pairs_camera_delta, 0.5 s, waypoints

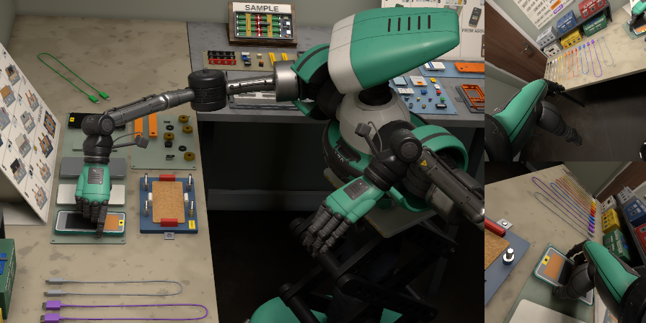R -329 137 1877, -10 81 58, 6 59 -81, 46, tips 15 5 125, 15 89 126, 6 43 68, -10 40 60, -21 40 54. L 177 140 1543, -10 80 59, 88 -20 43, 96, tips 15 12 123, 21 -106 124, 4 -106 125, -13 -107 122, -28 -104 102. Base. Camera 1247, 10 -81 -58

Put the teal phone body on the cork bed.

R: position x=+0 y=-5 z=-4 rotation rx=+0.5 ry=-0.1 rz=+0.6 grip=-15 thumb thumb_x=+2 thumb_y=+36 thumb_z=-6 index index_x=+3 index_y=-35 index_z=-6 middle middle_x=+0 middle_y=+0 middle_z=-4 ring ring_x=+0 ring_y=+1 ring_z=-3 little little_x=+0 little_y=+1 little_z=-3 | L: position x=+0 y=+0 z=+0 rotation rx=+0.0 ry=+0.2 rz=+0.1 | base forward=+0 left=+0 turn_left=+0.0
